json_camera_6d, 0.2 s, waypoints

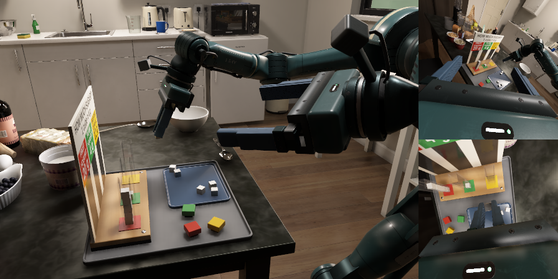R -121 -23 786, -40 88 26, -27 -38 88, 15. L 53 -34 414, -80 -1 60, 51 -53 68, 110. Base. Camera 454, -2 -91 -40
{"right": {"position": [-0.121, -0.023, 0.786], "rotation": [-0.879, -0.280, -0.386, -0.266, -0.385, 0.884], "gripper": 0.015}, "left": {"position": [0.053, -0.034, 0.414], "rotation": [-0.311, -0.850, -0.425, 0.512, -0.527, 0.678], "gripper": 0.110}, "base": [0.000, 0.000, 0.000]}

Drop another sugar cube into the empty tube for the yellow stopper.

{"right": {"position": [-0.169, -0.031, 0.780], "rotation": [-0.883, -0.299, -0.362, -0.233, -0.390, 0.891], "gripper": 0.013}, "left": {"position": [0.053, -0.034, 0.414], "rotation": [-0.311, -0.850, -0.425, 0.513, -0.527, 0.678], "gripper": 0.110}, "base": [0.000, 0.000, 0.000]}
